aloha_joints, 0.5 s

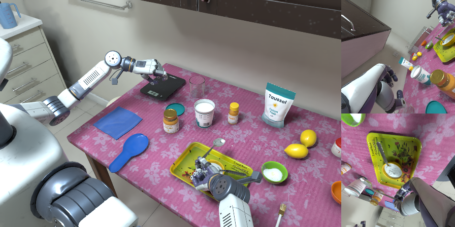R joints -13 78 -9 121 109 -34 132, 458 -242 134, 53 85 1, -3 3 -100, 0, tips 14 41 122, 19 54 124, 5 53 123, -10 40 66, -21 39 60. L joints 47 25 -27 81 86 -57 -62, 686 94 202, 46 -41 -79, -17 83 -53, 14, tips 17 -26 107, 17 -68 107, 6 -43 74, -10 -40 66, -21 -39 60. Torso joints 644. Base. Camera -6 -521 837, 57 48 -67, 60 -80 -7
[0.822, 0.443, -0.468, 1.408, 1.501, -0.996, -1.080, 0.15, 0.017, -0.026, 0.107, 0.017, -0.068, 0.107, 0.006, -0.043, 0.074, -0.010, -0.040, 0.066, -0.021, -0.039, 0.060, -0.218, 1.366, -0.152, 2.115, 1.898, -0.602, 2.296, 0.00, 0.014, 0.041, 0.122, 0.019, 0.054, 0.124, 0.005, 0.053, 0.123, -0.010, 0.040, 0.066, -0.021, 0.039, 0.060, 0.644, 0.000, 0.000, 0.000]

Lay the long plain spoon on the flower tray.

[0.822, 0.443, -0.468, 1.410, 1.501, -0.996, -1.079, 0.15, 0.018, -0.026, 0.107, 0.017, -0.068, 0.108, 0.006, -0.043, 0.075, -0.010, -0.040, 0.066, -0.021, -0.039, 0.059, 0.181, 1.123, -0.480, 2.150, 1.517, -0.928, 2.719, 0.00, 0.015, 0.056, 0.116, 0.019, 0.044, 0.119, 0.004, 0.051, 0.122, -0.010, 0.040, 0.067, -0.021, 0.039, 0.059, 0.644, 0.000, 0.000, 0.000]
